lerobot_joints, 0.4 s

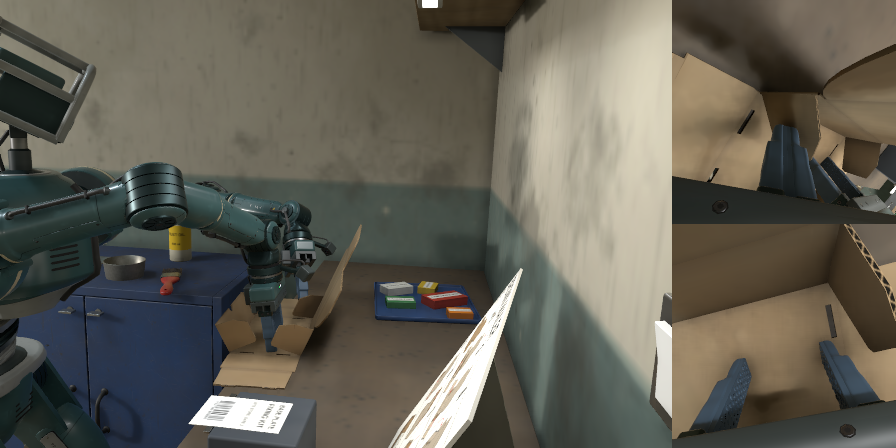R joints 109 2 -119 81 -73 65 -103, 494 30 916, 14 -1 -99, -9 -100 0, 62. L joints 85 52 -87 88 -67 62 -131, 539 178 950, 15 -58 -80, 29 -75 60, 0. Torso joints 362. Base. Camera 617 -1068 1352, -1 98 -18, 100 1 3
{"right_j1.pos": 108.9, "right_j2.pos": 2.1, "right_j3.pos": -118.6, "right_j4.pos": 80.6, "right_j5.pos": -73.4, "right_j6.pos": 65.3, "right_j7.pos": -102.8, "right_grip.pos": 57, "left_j1.pos": 85.3, "left_j2.pos": 51.8, "left_j3.pos": -87.0, "left_j4.pos": 88.2, "left_j5.pos": -67.2, "left_j6.pos": 61.9, "left_j7.pos": -130.8, "left_grip.pos": 0, "t1.pos": 362.2, "forward.pos": 0.0, "left.pos": 0.0, "turn_left.pos": 0.0}

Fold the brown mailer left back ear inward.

{"right_j1.pos": 108.4, "right_j2.pos": 2.2, "right_j3.pos": -119.0, "right_j4.pos": 80.6, "right_j5.pos": -73.6, "right_j6.pos": 64.7, "right_j7.pos": -102.8, "right_grip.pos": 57, "left_j1.pos": 91.2, "left_j2.pos": 45.4, "left_j3.pos": -93.3, "left_j4.pos": 89.4, "left_j5.pos": -76.3, "left_j6.pos": 62.5, "left_j7.pos": -120.7, "left_grip.pos": 1, "t1.pos": 357.4, "forward.pos": 0.0, "left.pos": 0.0, "turn_left.pos": 0.0}
